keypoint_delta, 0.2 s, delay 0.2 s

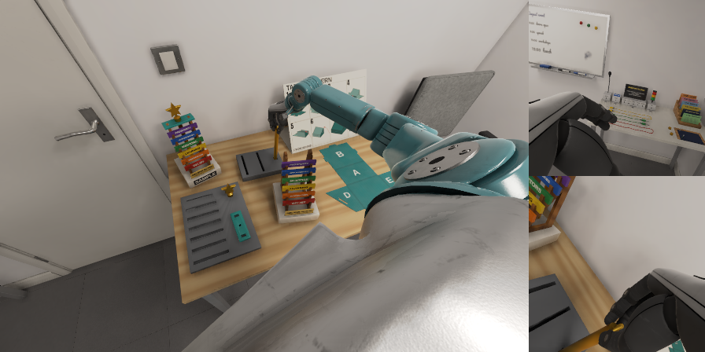R 47 492 633, -1 100 1, -60 -1 80, 8, tips 15 35 124, 21 57 125, 4 58 125. L -593 135 -140, -61 64 46, 63 4 77, 96, tips 15 12 123, 21 -106 124, 4 -106 125. Base. Head -42 51. Camera 1479, 0 77 63, 100 0 0

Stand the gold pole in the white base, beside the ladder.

R501463494495500513505500501t500513496i500492497m501495498 L500500500
